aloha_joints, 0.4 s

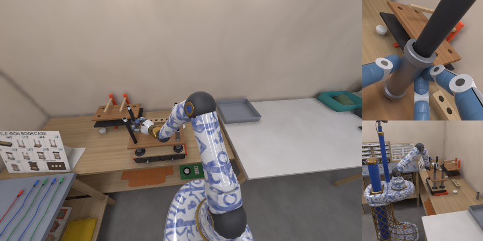R joints -9 42 24 116 -17 -48 82, 589 368 1031, 68 68 -26, 71 -71 -1, 15, tips 0 -36 146, 5 2 147, -5 1 147. Torso joints 581. Base. Head -6 46. Camera 21 143 1607, 69 -7 -72, -10 -100 0
[-0.160, 0.741, 0.411, 2.033, -0.297, -0.842, 1.425, 0.11, 0.000, -0.036, 0.146, 0.005, 0.002, 0.147, -0.005, 0.001, 0.147, 0.581, 0.000, 0.000, 0.000, -0.100, 0.797]

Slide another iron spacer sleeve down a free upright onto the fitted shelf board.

[-0.164, 0.775, 0.406, 2.027, -0.300, -0.866, 1.413, 0.16, 0.000, -0.021, 0.141, -0.016, -0.009, 0.132, 0.016, -0.009, 0.132, 0.581, 0.000, 0.000, 0.000, -0.101, 0.797]
